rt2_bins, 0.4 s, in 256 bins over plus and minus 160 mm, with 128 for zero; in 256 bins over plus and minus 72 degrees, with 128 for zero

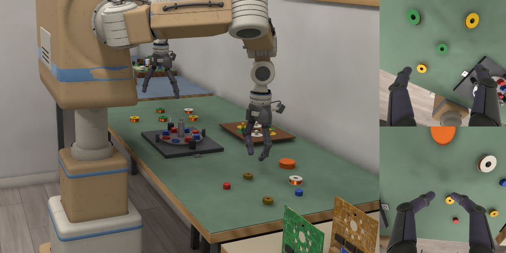R 401 -308 62, 0 1 -100, 9 -100 -1, 31, tips 0 -24 146, 0 23 146. L 321 258 117, 0 0 -100, 57 -82 0, 126, tips 0 75 146, 0 -74 146. Base. Camera -310 -1436 543, 39 87 -30, 92 -40 3

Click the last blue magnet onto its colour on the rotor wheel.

0 143 57 126 128 129 123 193 128 128 128 128 128 128 128 128 128 128 128 128 0 128 128 128 128 128 128 128 128 128
